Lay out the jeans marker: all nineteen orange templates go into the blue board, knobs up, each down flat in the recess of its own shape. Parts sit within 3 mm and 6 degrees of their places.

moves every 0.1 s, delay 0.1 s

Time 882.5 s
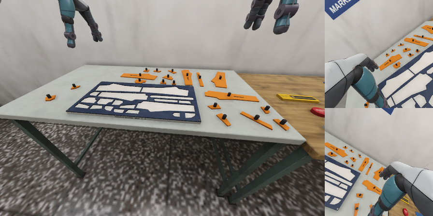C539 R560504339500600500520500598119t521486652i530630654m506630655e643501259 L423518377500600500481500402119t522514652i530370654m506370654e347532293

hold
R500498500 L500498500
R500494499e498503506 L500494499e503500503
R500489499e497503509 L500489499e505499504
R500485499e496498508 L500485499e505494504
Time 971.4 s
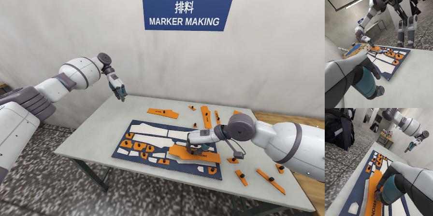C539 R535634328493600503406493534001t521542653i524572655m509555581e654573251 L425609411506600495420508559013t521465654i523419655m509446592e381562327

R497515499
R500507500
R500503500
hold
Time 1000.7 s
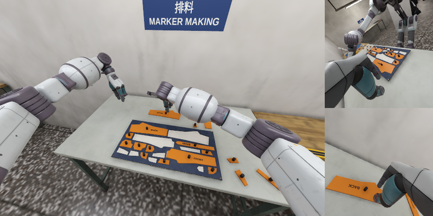C539 R508631412503600506543493590012t521536653i523580655m509555593e588584310 L425609411506600495419508559013t521465654i523419655m509446592e381562327

R490521518501501500500
R496518507
R499511502
R500505500
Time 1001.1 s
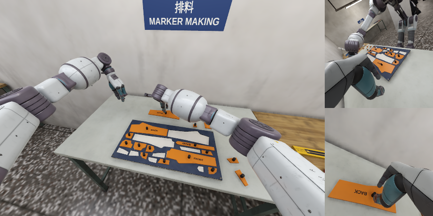C539 R504638419503600507544493590012t521535653i523581655m509555593e577586314 L425609411506600495420508559013t521465654i523419655m509446592e381562327

L500500500
hold
hold
R500504500
R500508500t500503500i500497500
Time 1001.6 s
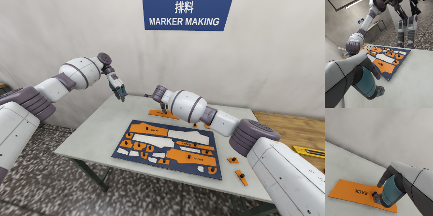C539 R504639419503600507544492590012t521535653i523581655m509555593e578586313 L425609411506600495420508559013t521465654i523419655m509446592e381562327

R500511500t500506500i501494500
R501512500
R501511500t500505500i501494500e500501499
R500508500t500505500i501494500
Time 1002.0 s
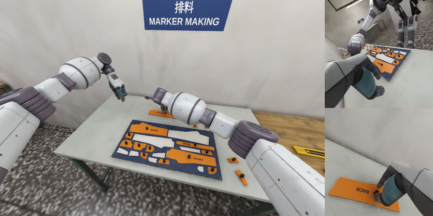C539 R504644419503600507544492590005t522540653i524576655m509555593e577589312 L425609411506600495420508559013t521465654i523419655m509446592e381562327

Rt500505500i500494500
Rt500501499i500498499
Rt500504499i500495498m500500498
Rt501506498i501493497m500499496
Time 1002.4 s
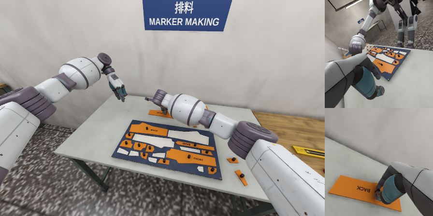C539 R504646419503600507544492590001t521542654i524573656m509555593e577589313 L425609411506600495420508559013t521465654i523419655m509446592e381562327

Ri501493498
Rm500500496
Rm500500496
R500496500m500500496
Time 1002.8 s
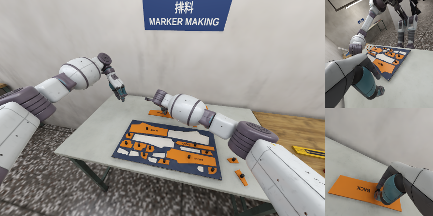C539 R504646419503600507544492590000t521543653i524572655m509554589e577589313 L425609411506600495420508559013t521465654i523419655m509446592e381562327

R500490500
R501477499m500500496
R503466496
R508463488e518486500
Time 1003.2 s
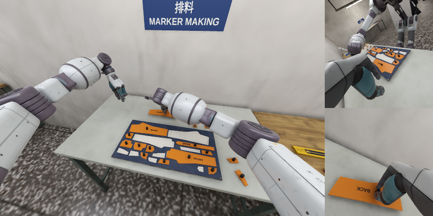C539 R505641418503600507544492590000t521542653i524572655m509554585e578587313 L425609411506600495420508559013t521465654i523419655m509446592e381562327

R515470477m500501498e527489496
R523483465e537497488
R528493457e543504481
R531500453e544507476
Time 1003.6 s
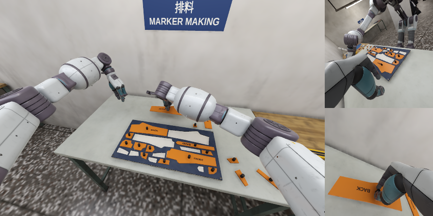C539 R510629410503600508544491590001t521542653i524572655m509555581e589583310 L425609411506600495420508559013t521465654i523419655m509446592e381562327

R532501453e543506474
R532501452e542504473
R531502451498501500500e540504472
R531501452e538503470
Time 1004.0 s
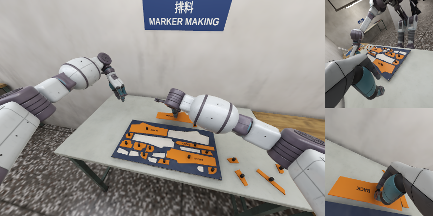C539 R524628390503600508544491590001t521542653i524572655m509555581e608586299 L425609411506600495419508559013t521465654i523419655m509446592e381562327

R531503453e537502468
R528510457e533504469
R524518463e526506471
R516523475e516508478
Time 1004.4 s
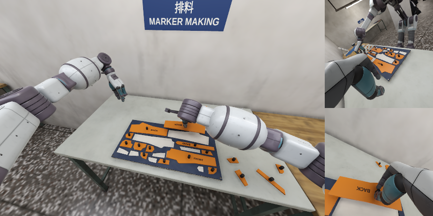C539 R536630370503600508544492589001t521542653i524572655m509555581e624587286 L425608411506600495420508559013t521465654i523419655m509446592e381562327

R508522487e508508487
R503518495e502507494
R500509499e500504498
Re499501500
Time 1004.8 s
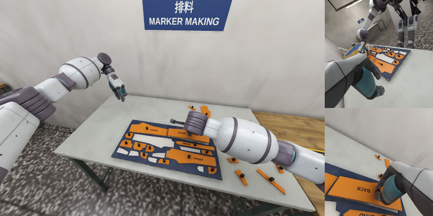C539 R541639363503600507544492589001t521542653i524572655m509555581e629590279 L425609411506600495419508559013t521465654i523419655m509446592e381562327

R500501499
hold
hold
R501502501499502501500
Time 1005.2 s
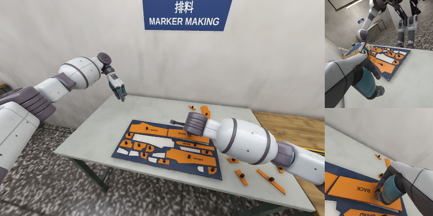C539 R541640363503600507544492589001t521542653i524572655m509555581e629591279 L425608411506600495420508559013t521465654i523419655m509446592e381562327

R501503501499503503500
R501504500
R501504500
R500504500
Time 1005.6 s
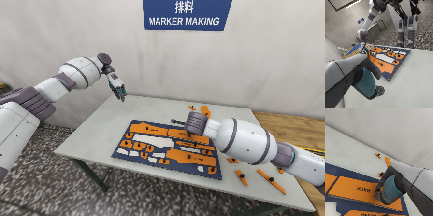C539 R541641363501600506547495588001t521542653i524572655m509555581e629592278 L425609411506600495420508559013t521465654i523419655m509446592e381562327

R499504500
R500503500
R500502500
hold
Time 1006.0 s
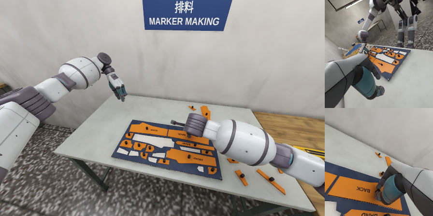C539 R541643363501600506547494588001t521542653i524572655m509555581e629593278 L425608411506600495420508559013t521465654i523419655m509446592e381562327

hold
Rt500503499i500497499
Rt500499500i500499500
Ri500501500
Rt500499500
Rt500499500i500501500
R500500500t500499500i500502500
Rt500495500i499506500m500500501
Rt501493500i499508500m500501504
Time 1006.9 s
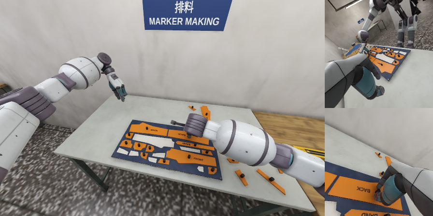C539 R541643363501600506547494588004t521540653i524573655m509555581e629593278 L425608411506600495420508559013t521465654i523419655m509446592e381562327

Rt500495500m500501505
Rt500498500m500501505
Rm500498506
R501495500m500498505
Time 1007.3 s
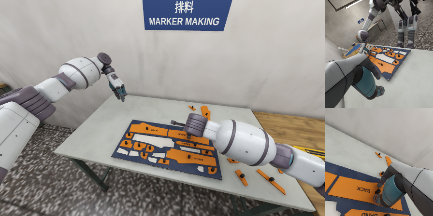C539 R541643363501600506547494588014t521534653i523581655m509556585e629593278 L425608411506600495420508559013t521465654i523419655m509446592e381562327

R502489499m500499505
R509480493500502500500e508488498
R518474487499504500500
R529478479500507500500
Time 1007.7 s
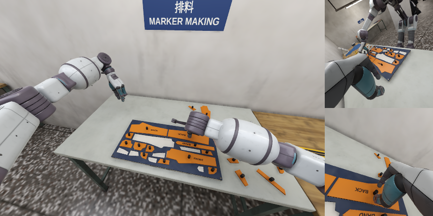C539 R542640362501600506547495588013t521534653i523582655m509554592e630591277 L425608411506600495420508559013t521465654i523419655m509446592e381562327

R538488472500509499500e525491473
R545496468500510499500e529490465
R547499467499510499500e529490461
R546501466499511499500e528492459
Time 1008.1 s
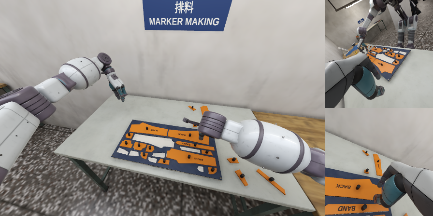C539 R558632351502600506558494581013t521534653i523582655m509554592e641586267 L425609411506600495420508559013t521465654i523419655m509446592e381562327

R546500466500511499500e525489459
R546500466500511499500e525486457
R546500466499510499500e523484456
R545501467499510499500e521482456
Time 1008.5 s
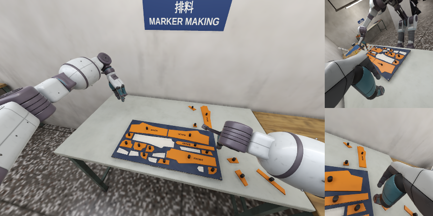C539 R578632337504600506570493571013t521534653i523582655m509554592e652581248 L425609411506600495420508559013t521465654i523419655m509446592e381562327

R546500467499511499500e519480455
R546500467499511499500e517478454
R545500467500511499500e515476453
R545500467500511499500
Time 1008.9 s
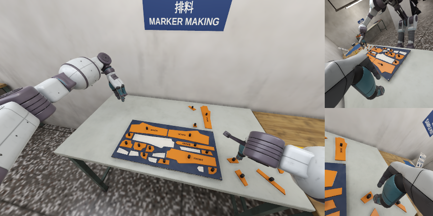C539 R598632322505600505580493560013t521534653i523582655m509554592e661573228 L425609411506600495420508559013t521465654i523419655m509446592e381562327

R545501467499510499500
R543503469499509500500
R539506472500509500500
R528513480500507499500
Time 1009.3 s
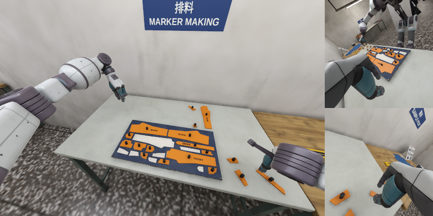C539 R617633309506600504588492547013t521534653i523582655m509554592e665561208 L425609411506600495419508559013t521465654i523419655m509446592e381562327

R517517488500504499500
R507515495
R502509499
R500504500
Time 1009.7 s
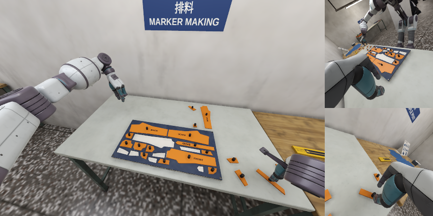C539 R626638302507600504591492541013t521534653i523582655m509554592e666557201 L425609411506600495419508559013t521465654i523419655m509446592e381562327

hold
hold
R500504500
R500508500499500500500t500502500i500497500
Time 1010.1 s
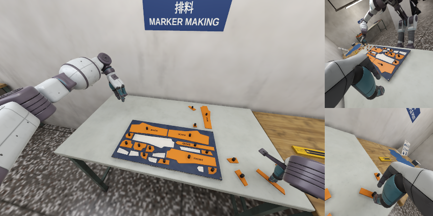C539 R626640302507600504591492541013t521534653i523582655m509554592e666558201 L425609411506600495419508559013t521465654i523419655m509446592e381562327

R500512500t500506500i500494500
R500513500
R500511500t500505500i501494500
R500507500t500505500i501494500
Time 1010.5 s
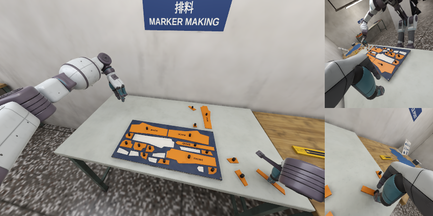C539 R626645302507600503591492541005t521539653i524576655m509554592e666560202 L425609411506600495420508559013t521465654i523419655m509446592e381562327

R500504500t500505500i501494500
Rt500502500
Rt501503498i501495498
Rt501506498i501493497m500500496
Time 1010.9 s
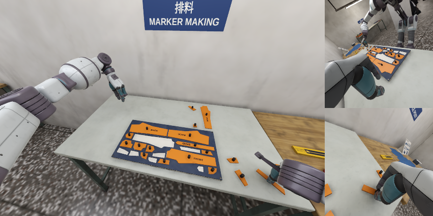C539 R626646302508600503591492541001t521542654i524573656m509554593e666561203 L425609411506600495420508559013t521465654i523419655m509446592e381562327

hold
Rt501508498i501493498m500500496
R500499500t501507499m500500496
R500495500m500500496
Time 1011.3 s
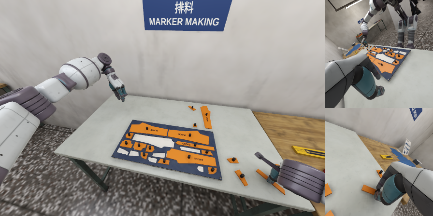C539 R626646302507600503591492541001t521542653i524572655m509555588e666561203 L425609411506600495419508559013t521465654i523419655m509446592e381562327

R499488500500499500500
R496476502500494500500m500500496
R491466504500488500500
R485467506500481500500
